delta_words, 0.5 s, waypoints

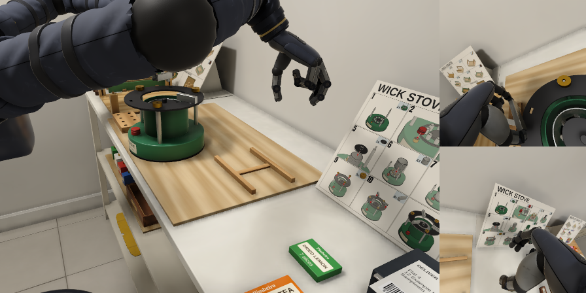R 162 218 695, 0 100 1, 99 0 -13, 56, tips 15 11 124, 24 82 125, 6 82 126, -10 40 66, -21 39 60. L -173 275 1091, -1 100 -2, -62 -2 -78, 40, tips 16 -8 125, 15 -82 125, 6 -45 62, -10 -43 56, -22 -42 51. Base. Camera 479, 1 43 90, 100 -2 0

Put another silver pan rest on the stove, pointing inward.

R right 0t500500500i500500500m500500500l500500500 L right 19 down 1 near 27 ccw 34 close 15t501482499i501518497m500500500r500500500l500500500 B500500500
